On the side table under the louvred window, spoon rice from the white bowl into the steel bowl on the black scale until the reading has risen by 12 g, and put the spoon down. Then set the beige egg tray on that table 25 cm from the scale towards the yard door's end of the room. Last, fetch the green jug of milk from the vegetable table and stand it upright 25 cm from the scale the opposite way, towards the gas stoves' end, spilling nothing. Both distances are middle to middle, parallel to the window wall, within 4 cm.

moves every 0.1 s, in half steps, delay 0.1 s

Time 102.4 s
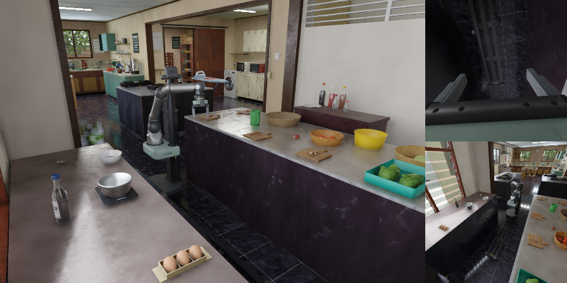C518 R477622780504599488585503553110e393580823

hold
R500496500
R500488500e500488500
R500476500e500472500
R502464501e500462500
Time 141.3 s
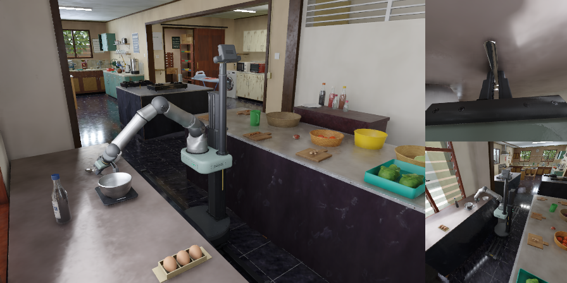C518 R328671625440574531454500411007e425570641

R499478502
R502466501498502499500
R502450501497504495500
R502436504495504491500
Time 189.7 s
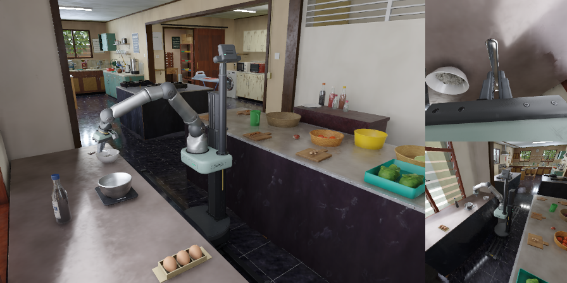C518 R336634620463592514458498409007e435552653

R402516555508508512500
R402516555507508513500
R401516556507508513500
R401516556508508512500
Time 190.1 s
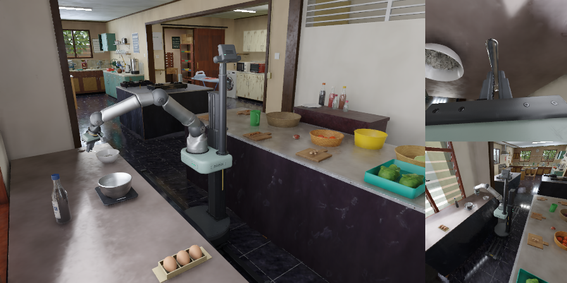C518 R315638633457588522452499412007e423561652

R406520553508506512500
R413524551507506513500
R432536540506506512500
R451550525507504511500
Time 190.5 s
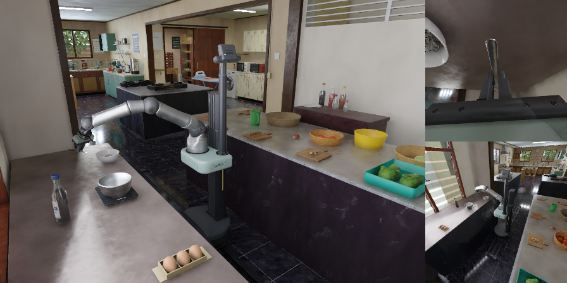C518 R295643645451582530448500415007e409574653

R474564513507502511500e489548476
R491572505505500509500
R499570502505500509500
R500564500505500507500
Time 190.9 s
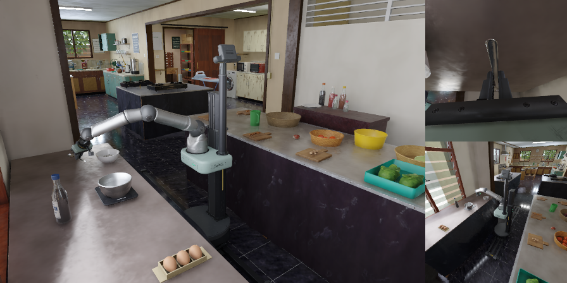C518 R290658648446577534447500415007e405584650

R501554498503500505500
R501540498
R500528500
R499520502
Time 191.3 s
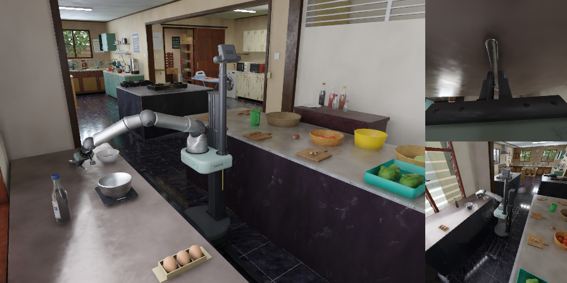C518 R290668647444574536447500415007e405591645

R500512500
R500506500
hold
hold
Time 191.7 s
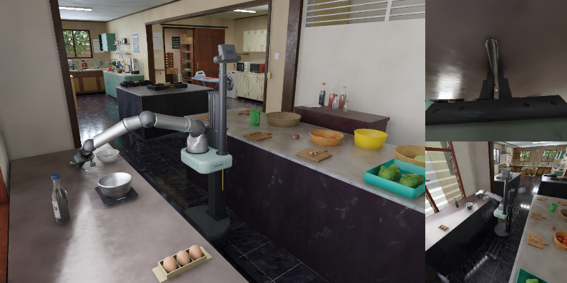C518 R290671648444575536447500415007e405592645

hold
R500500500502500501529
hold
hold
hold
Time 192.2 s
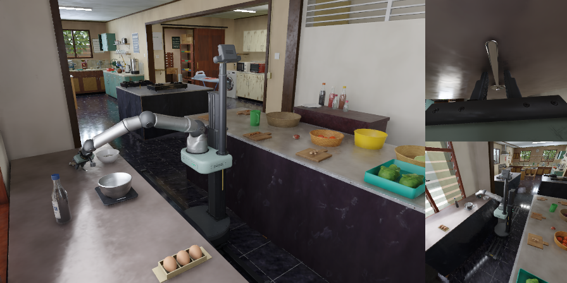C518 R290671648444574536447500415036e405593645

R500498500
R501492498
R503484500
R504474498
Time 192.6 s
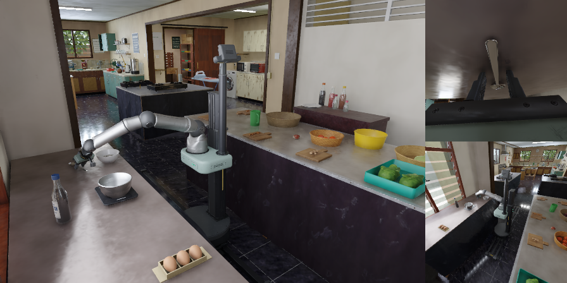C518 R290670648443574536447500415036e405592645

R505466497
R511452493
R513438490498500499500
R519432482494502501500
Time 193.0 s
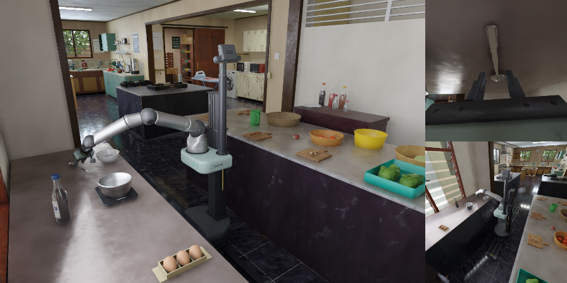C518 R291662647443574536447500415036e407587645

R525432472493506502540e532462492
R535434454489510504540
R540440437482514506540
R549450427474520507527
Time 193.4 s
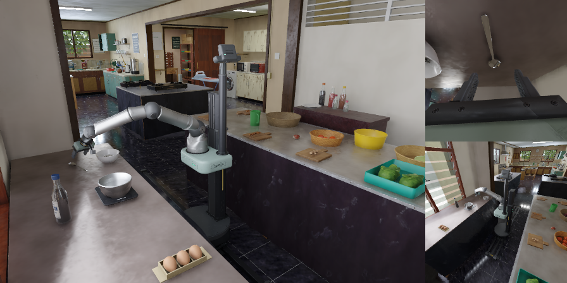C518 R297647640443575534443494418076e414578644

R555458416471524507500
R561462408468526508500
R565464406468526508500
R570466410468524508500e554486474
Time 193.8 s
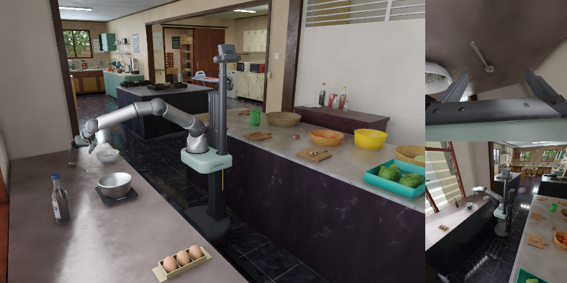C518 R309637622444578527431474432103e423572640

R572470411468524505500
R575470414468526505500
R579470418468526505500
R587472418469524503500
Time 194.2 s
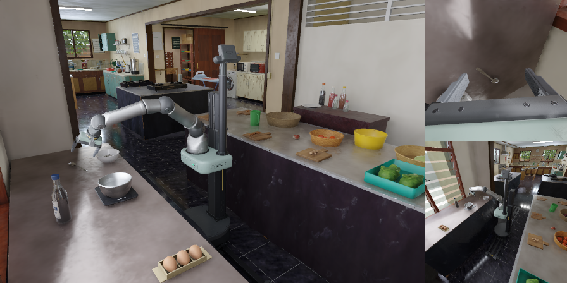C518 R324630602444581518422456456103e435569635

R588474422469526500500
R592478425469526500500e561488485
R593478426469524500500e564488487
R599480431470524499500e563486492
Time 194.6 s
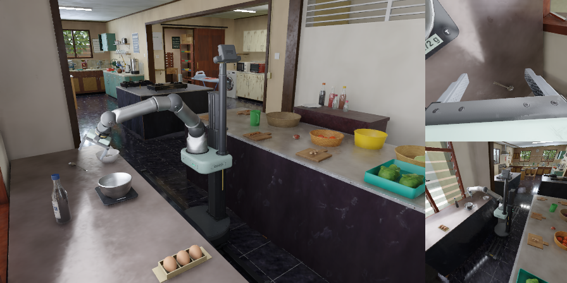C518 R344624584445583509417447484103e448565632

R599484438471526497500e562488496
R602486441471526497500e564488500
R605488443470524496500e566488504
R607488450471524495500e567488506
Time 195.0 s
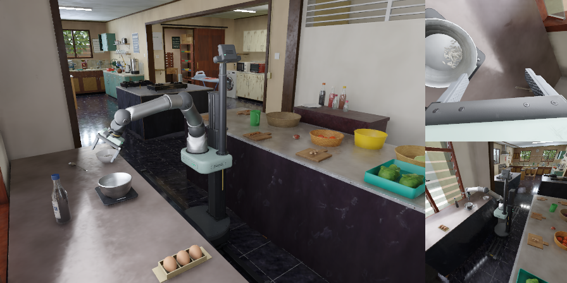C518 R366620569446584501416447512103e463562631

R609492454471524495500
R610496460472524493500
R611496464472524493500
R612498470472524493500
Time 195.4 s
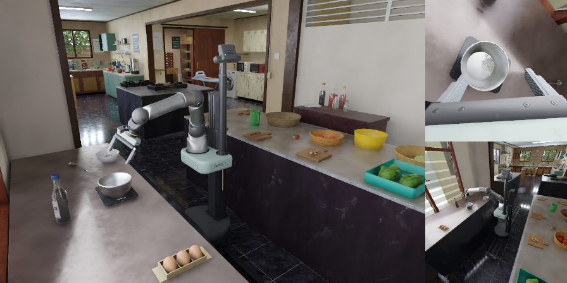C518 R390619559449585491419455539103e478560633

R614500474473522491500
R612502480475522490500
R611502484475522490500e571498527
R610502491475522490500
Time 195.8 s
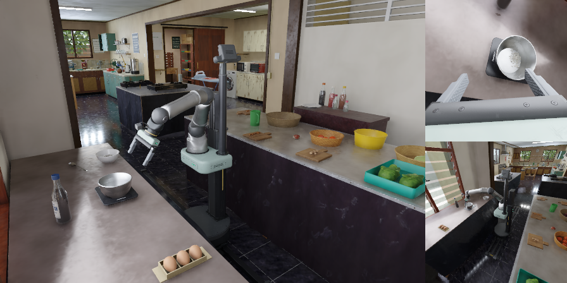C518 R415618552451585482426470560103e493557638

R607506494476522491500
R597504498479520491500
R588504499480516489500
R571504501483514492500
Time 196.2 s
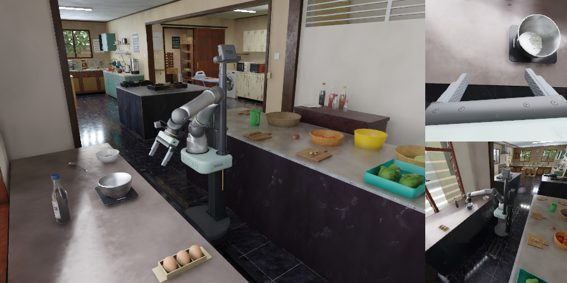C518 R438619550453585474436488576103e508557645

R554504503487510494500
R538504500491506495500
R522502502495504496500
R510502500
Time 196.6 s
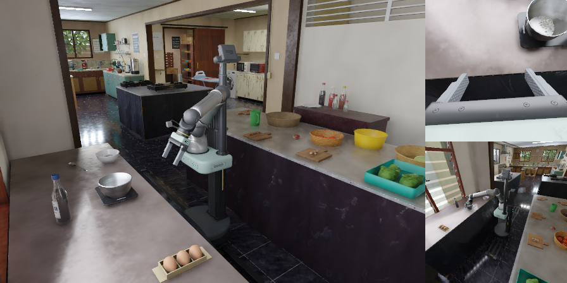C518 R451620551455584469442499582103e515556650

hold
hold
hold
B500502500
B500508500
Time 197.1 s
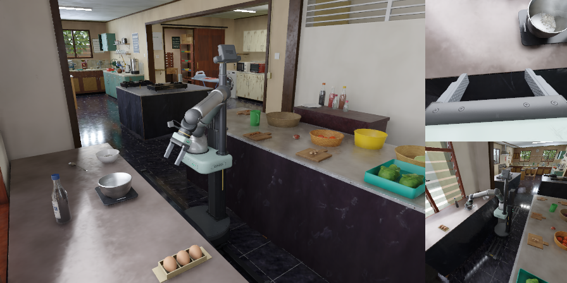C518 R452620551456584469443500582103e515556650

R501500498 B500518500
B500528500
B500537500
B500545500
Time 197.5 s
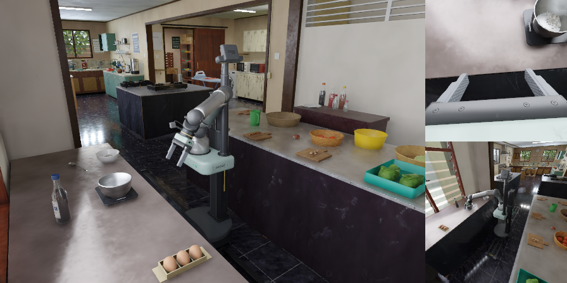C518 R456620545456584469443500582103e519556645

B500552500
B501558500
B501562500
B499565500
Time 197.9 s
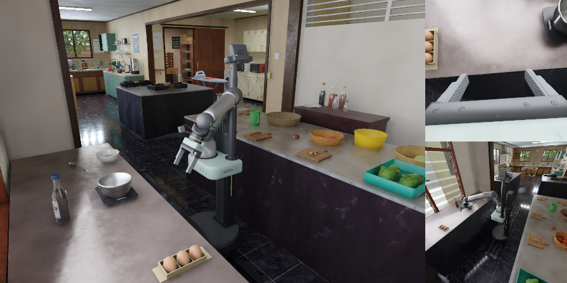C518 R469620526456584469443500582103e532556626

B500567500
B501567500
B500566500
B500564500
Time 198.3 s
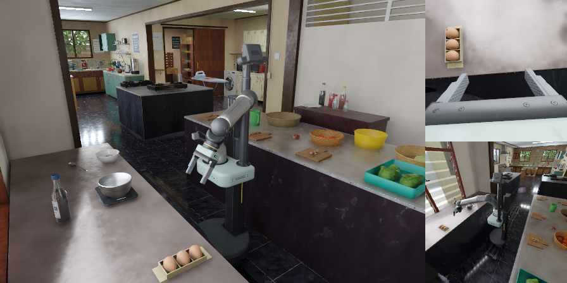C518 R484620505456584469443500582103e549556602

B500560500
B500555500
B500549500
B500542500
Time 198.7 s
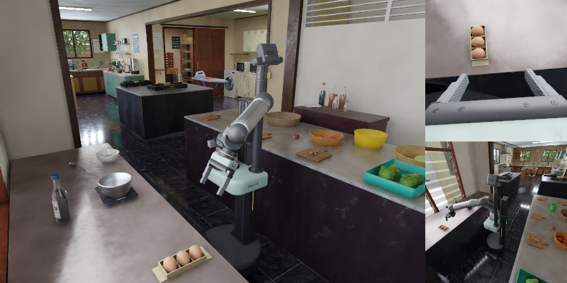C518 R501620480456584469443500582103e564556580

B500534500
B500524500
B500515500
hold
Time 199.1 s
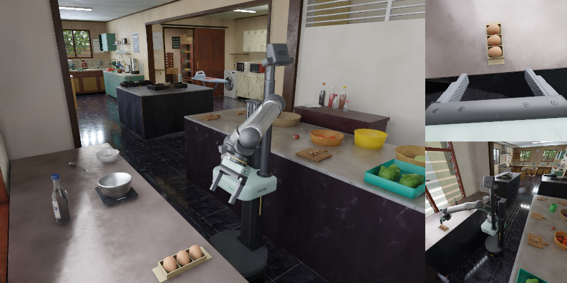C518 R510620467456584469443500582103e573556567

hold
hold
hold
hold
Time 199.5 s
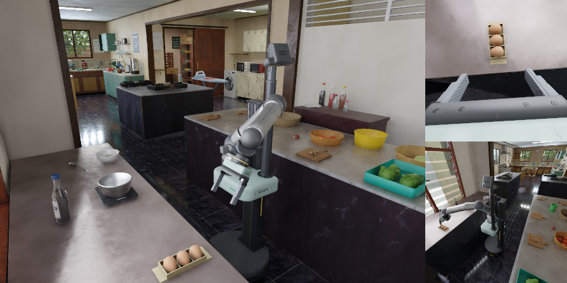C518 R511620466456584469443500582103e574556566

hold
R494506495
R486516492500500500496
R474528484
R465538477499500502500
